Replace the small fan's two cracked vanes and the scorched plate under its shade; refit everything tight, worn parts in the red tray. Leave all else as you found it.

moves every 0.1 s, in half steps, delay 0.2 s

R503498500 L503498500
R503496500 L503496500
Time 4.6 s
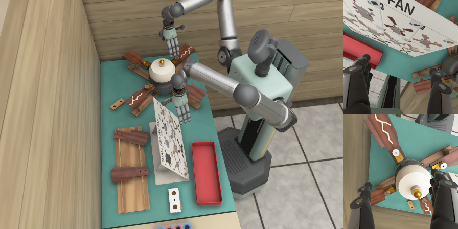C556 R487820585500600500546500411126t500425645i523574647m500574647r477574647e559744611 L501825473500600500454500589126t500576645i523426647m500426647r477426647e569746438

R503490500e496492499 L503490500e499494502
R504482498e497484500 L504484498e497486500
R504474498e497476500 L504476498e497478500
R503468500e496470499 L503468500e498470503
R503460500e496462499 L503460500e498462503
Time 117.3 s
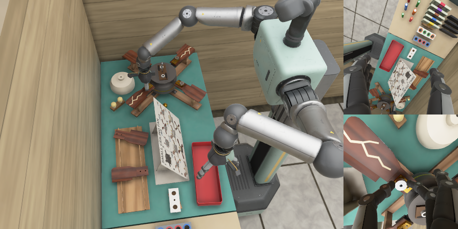C556 R454853535499600507482493598024t500479645i523578645m500520647r477582644e514739553 L536766368500600501412500453126t500576645i523426647m500426647r477426647e604688340

Rt500495500i500512494m500504500r500510494
R503498502500526500500t500495500i500514492m500505500r500511493
R502498501499570502500t500498500i500517489m500502500r500511493
R501498498500602503500i500514490r500509493
R503498500500612503500i500510492r500508493
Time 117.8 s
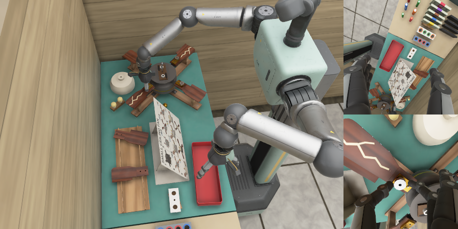C556 R454853535500600507496493600033t500474644i523589639m500524646r477591639e514740553 L536766368500600501412500453126t500576645i523426647m500426647r477426647e604688340

R503498500499614502500i500506495r500507494
R503498502499614502500r500508493
R504498501499616502500
R504498501502612501500i500501499
R504498501502614501500
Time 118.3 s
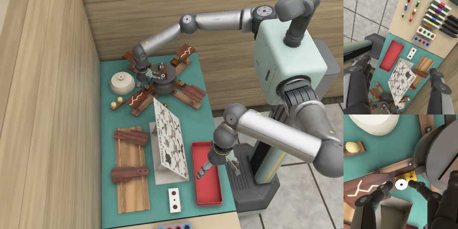C556 R454853535506600502590493543033t500474644i523602630m500525646r477600631e515749549 L536766368500600501412500453126t500576645i523426647m500426647r477426647e604688340

R504500498499614502500
R504498501499614502500
R506500502499614502500
R506498502500616503500
R506498502500614503500
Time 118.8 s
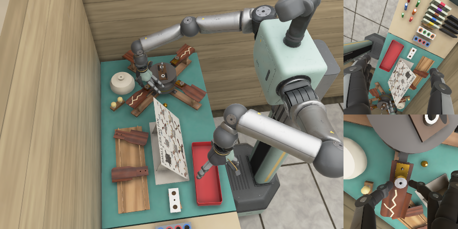C556 R454853535506600496581493441033t500474644i523603629m500525646r477601631e517753552 L536766368500600501412500453126t500576645i523426647m500426647r477426647e604688340

R504498501499614502500
R504498501499614502500
R504498498499616502500
R503500500499616502500
R503500500499616502500
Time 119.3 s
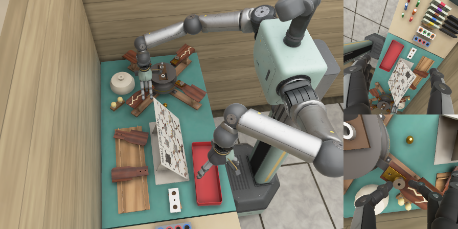C556 R454853535499600493488493401033t500474644i523603629m500525646r477601631e521759561 L536766368500600501412500453126t500576645i523426647m500426647r477426647e604688340

R504498501499614502500t500501501
R504498498499614502500
R503498500499614502500
R503498500499616502500
R501498498502614501500
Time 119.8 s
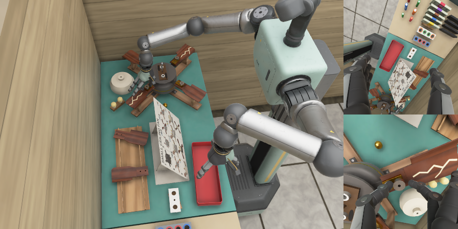C556 R454853535494600497407493463033t500474645i523603629m500525646r477601631e525765563 L536766368500600500412500453126t500576645i523426647m500426647r477426647e604687340

R501498498502614501500
R503498500499614502500
R504498501499598502500t500504499m500497500r500502498
R503498502500568503500t500506499m500494500
R502496501502538501500t500506500m500496501
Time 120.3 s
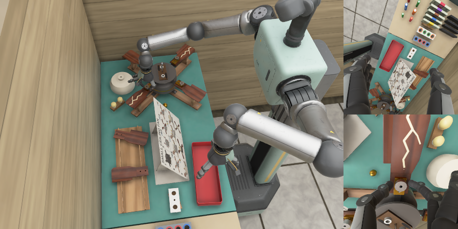C556 R454853535495600503416494554032t500474645i523603629m500525646r477601631e525768559 L536766368500600501412500453126t500576645i523426647m500426647r477426647e604687340

R502498501500516500500t500505500m500496500
Rt500504500m500501500e494490495
Rt500505498i500498502m500491497r500501499
Rt500510496i500494505m500481493r500498501
R503498502t500514494m500475490r500495504
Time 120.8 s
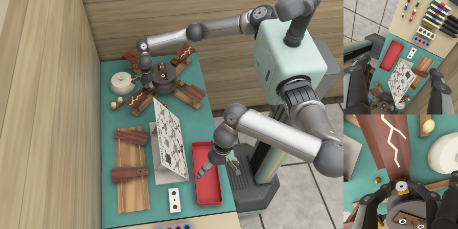C556 R454853535495600505432493573023t500480645i523603629m500521647r477600632e524768557 L536766368500600501412500453126t500576645i523426647m500426647r477426647e604687340

R503498502500474500500i500494505r500494505
R504498501500428500500t500515494i500494505m500476490r500495503
R506498502501396498500i500494505r500497502
R505498504501386498500t500513495i500493505m500480492r500497502
R502498504500386497500t500515494m500477490r500494503
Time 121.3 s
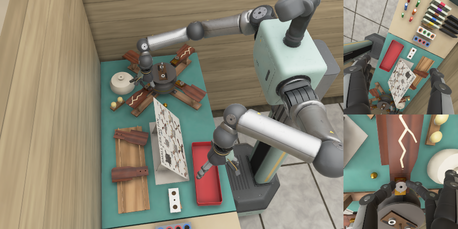C556 R454853535494600503407493536019t500481644i523594637m500518646r477591639e525767560 L536766368500600501412500453126t500576645i523426647m500426647r477426647e604688340

R499498504498384499500r500495503
R499498504498384499500i500497501r500496502
R498498503500386500500i500497502m500479491r500495502
R495498504500386500500i500496502
R495498504500386500500i500495502r500495502
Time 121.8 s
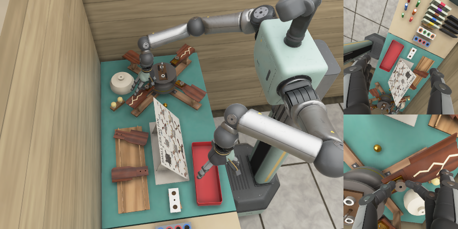C556 R455853535495600496417494444019t500480645i523587641m500517646r477585642e525764563 L536766368500600501412500453126t500576645i523426647m500426647r477426647e603687340

R494498501500386500500i500498501r500496502
R493498500498384499500i500497502
R491498499498386499500i500496502
R492496497500386500500i500497501
R492496494499386502500
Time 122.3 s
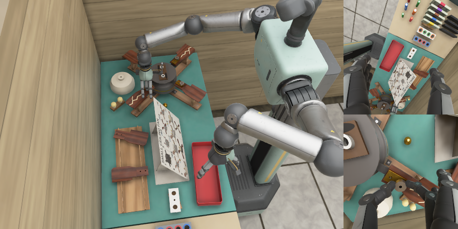C556 R456853536502600493510493401019t500480645i523583643m500517646r477578645e521759560 L536766369500600500411500453126t500576645i523426647m500426647r477426647e603687340

R492496494497384500500i500499500
R493496493498384499500i500498501
R495496489500386500500
R497496488500384500500e491478471
R499496487498384499500
